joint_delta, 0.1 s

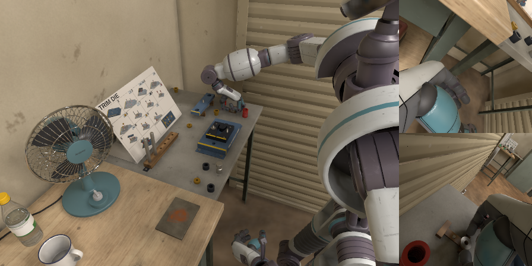R joints 50 70 -60 84 84 -109 -168, 448 -620 867, -2 0 -100, -100 -1 2, 17, tips 24 32 133, 26 84 135, 9 54 93. L joints -16 49 -39 125 36 -23 77, 221 25 778, -20 -90 -39, -87 -2 49, 40, tips 21 -27 153, 30 -88 155, 6 -88 154. Torso joints 558. Base. Camera 211 596 1695, 26 -74 -62, -95 -31 -4

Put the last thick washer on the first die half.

R500500500500500500500494t500503500i500497500m500500500 Lt499500500 B500500500
